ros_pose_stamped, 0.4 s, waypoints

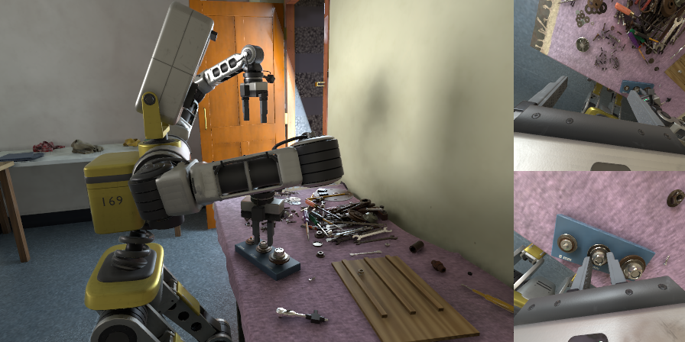R 292 -26 58, 0 0 -100, 84 -54 0, 28. L 340 271 373, 0 0 -100, 31 -95 0, 110. Base. Camera 119 -818 472, 19 95 -25, 98 -21 -4
right_pose: {position: {x: 0.2918, y: -0.0264, z: 0.0582}, orientation: {x: -0.877, y: -0.481, z: 0.000, w: 0.002}}
right_gripper: {position: 0.0278}
left_pose: {position: {x: 0.3397, y: 0.2708, z: 0.3727}, orientation: {x: -0.988, y: -0.156, z: 0.002, w: 0.001}}
left_gripper: {position: 0.1100}
base: {forward: 0.0000, left: 0.0000, turn_left: 0.000}

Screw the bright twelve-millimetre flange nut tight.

right_pose: {position: {x: 0.2925, y: -0.0265, z: 0.0589}, orientation: {x: -0.877, y: -0.481, z: 0.000, w: 0.002}}
right_gripper: {position: 0.0000}
left_pose: {position: {x: 0.3392, y: 0.2704, z: 0.3731}, orientation: {x: -0.988, y: -0.156, z: 0.002, w: 0.001}}
base: {forward: -0.0005, left: 0.0001, turn_left: 0.000}
